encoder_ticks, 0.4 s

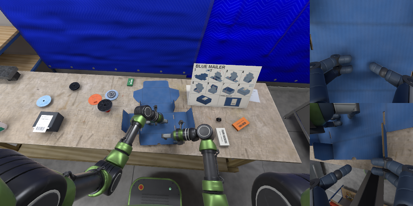R joints 0 -17 111 63 -88 88, 374 -69 979, 11 39 -91, 2 -92 -39, 40, tips 0 -29 130, 12 28 131, -12 28 131. L joints -19 5 82 38 -68 97, 509 13 901, 18 -1 -98, 0 -100 1, 33, tips 0 25 126, 12 -27 130, -12 -24 127. Torso joints 800. Base. Head 3 57. Camera 99 3 1792, 54 3 -84, 5 -100 0
2047,1856,3305,2765,1052,3054,40,0,-29,130,12,28,131,-12,28,131,1829,2108,2986,2475,1274,3157,33,0,25,126,12,-27,130,-12,-24,127,800,0,0,2048,2080,2700

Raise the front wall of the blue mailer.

2049,1995,3208,2767,996,3145,40,0,-30,130,12,27,130,-12,28,131,1828,2106,2973,2475,1281,3150,39,0,28,129,12,-27,130,-12,-28,131,799,0,0,2048,2081,2700
